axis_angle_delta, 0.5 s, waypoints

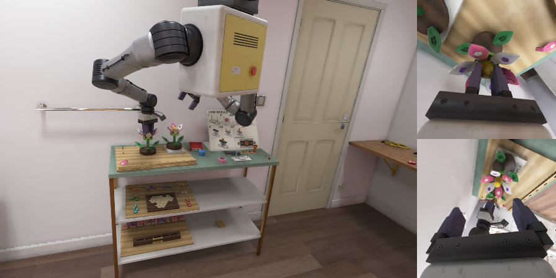R 408 -225 1024, 39 26 -88, -92 7 -38, 94. L 491 -21 867, 0 0 -100, -5 100 0, 22. Base. Camera -567 759 1280, 59 -74 -32, -76 -64 8

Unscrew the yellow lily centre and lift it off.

right position: 0.0 0.0 0.0
left position: -0.1 0.0 -0.5; rotation: 0.00 0.00 1.00 53.8; gripper: 0.0
base: 0.0 0.0 0.0
